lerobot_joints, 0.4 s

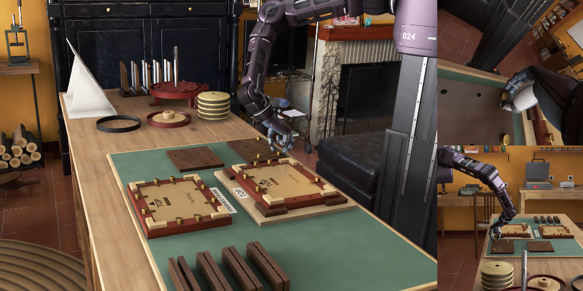R joints 66 64 -121 83 -51 54 47, 289 -318 46, 0 0 -100, -57 82 0, 23, tips 13 22 104, 20 56 105, 5 57 106, -9 34 55, -19 34 49. Torso joints 852. Base. Camera 1423 482 568, -68 -64 -35, -69 72 2
{"j1.pos": 66.0, "j2.pos": 64.5, "j3.pos": -121.3, "j4.pos": 83.3, "j5.pos": -50.7, "j6.pos": 54.1, "j7.pos": 46.9, "grip.pos": 28, "thumb_x.pos": 12.7, "thumb_y.pos": 21.5, "thumb_z.pos": 104.5, "index_x.pos": 20.2, "index_y.pos": 56.3, "index_z.pos": 105.3, "middle_x.pos": 5.4, "middle_y.pos": 57.0, "middle_z.pos": 105.5, "ring_x.pos": -8.6, "ring_y.pos": 33.7, "ring_z.pos": 55.2, "little_x.pos": -18.7, "little_y.pos": 34.0, "little_z.pos": 48.7, "t1.pos": 852.1, "forward.pos": 0.0, "left.pos": 0.0, "turn_left.pos": 0.0}

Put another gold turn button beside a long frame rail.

{"j1.pos": 64.0, "j2.pos": 63.0, "j3.pos": -120.8, "j4.pos": 80.9, "j5.pos": -49.6, "j6.pos": 53.6, "j7.pos": 45.2, "grip.pos": 27, "thumb_x.pos": 13.1, "thumb_y.pos": 21.0, "thumb_z.pos": 104.2, "index_x.pos": 20.1, "index_y.pos": 56.4, "index_z.pos": 105.3, "middle_x.pos": 5.4, "middle_y.pos": 57.1, "middle_z.pos": 105.5, "ring_x.pos": -8.6, "ring_y.pos": 33.7, "ring_z.pos": 55.3, "little_x.pos": -18.5, "little_y.pos": 34.0, "little_z.pos": 48.7, "t1.pos": 852.2, "forward.pos": 0.1, "left.pos": -0.1, "turn_left.pos": 0.0}
